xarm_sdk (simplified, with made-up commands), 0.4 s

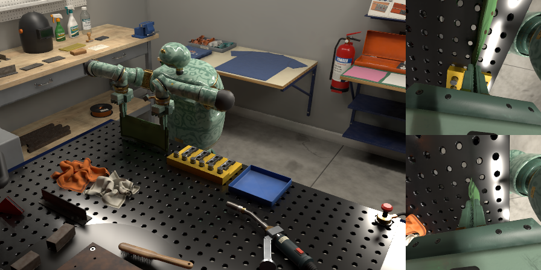R 452 -112 138, 0 0 -100, -100 -5 0, 4. L 439 138 139, 0 0 -100, -100 -4 0, 4. Base. Camera 1752 1324 1026, -71 -52 -47, -59 80 1
right.set_servo_cartesian([452.3, -111.8, 138.3, -179.9, -0.2, -87.4])
right.set_gripper_position(29)
left.set_servo_cartesian([438.7, 138.2, 139.4, -180.0, -0.2, -87.6])
left.set_gripper_position(27)
base.move(0.0, 0.0, 0.0)

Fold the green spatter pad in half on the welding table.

right.set_servo_cartesian([472.2, -111.2, 117.8, -181.5, 0.2, -87.8])
right.set_gripper_position(43)
left.set_servo_cartesian([459.5, 138.3, 119.6, -181.5, -0.3, -87.9])
left.set_gripper_position(42)
base.move(0.1, -0.1, 0.0)
